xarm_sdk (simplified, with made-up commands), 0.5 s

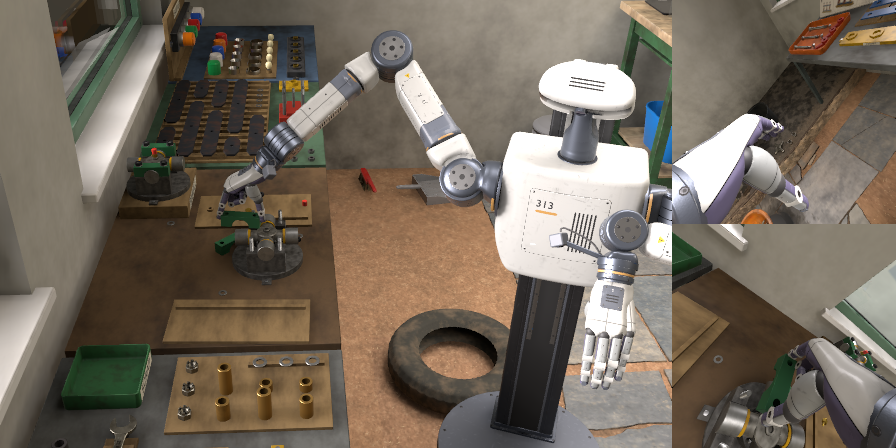R 140 -739 151, 0 -1 -100, 24 -97 1, 62, tips 16 -4 125, 14 101 125, 6 45 62, -10 43 56, -22 42 51. L 476 73 220, 0 0 -100, -100 0 0, 96, tips 15 12 123, 21 -106 124, 4 -106 125, -13 -107 122, -28 -104 102. Base. Camera 1540 -38 1085, -81 -27 -52, -32 95 1
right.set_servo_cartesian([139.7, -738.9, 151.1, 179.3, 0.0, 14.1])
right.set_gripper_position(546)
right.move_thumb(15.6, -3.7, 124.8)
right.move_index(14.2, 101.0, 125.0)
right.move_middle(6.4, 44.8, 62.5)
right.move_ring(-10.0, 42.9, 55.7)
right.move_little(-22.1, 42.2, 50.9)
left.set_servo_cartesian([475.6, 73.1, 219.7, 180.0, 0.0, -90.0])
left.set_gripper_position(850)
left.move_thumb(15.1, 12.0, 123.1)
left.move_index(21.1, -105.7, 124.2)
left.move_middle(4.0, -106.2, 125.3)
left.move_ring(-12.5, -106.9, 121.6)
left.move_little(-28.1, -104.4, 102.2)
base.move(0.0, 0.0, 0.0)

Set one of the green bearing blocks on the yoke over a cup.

right.set_servo_cartesian([149.0, -678.0, 144.7, 179.8, -0.1, 20.7])
right.set_gripper_position(410)
right.move_thumb(16.5, 42.3, 121.9)
right.move_index(17.3, 57.8, 125.9)
right.move_middle(6.4, 44.8, 62.4)
right.move_ring(-10.2, 42.8, 55.6)
right.move_little(-21.5, 41.8, 51.1)
left.set_servo_cartesian([475.6, 73.2, 219.6, 180.0, 0.0, -90.0])
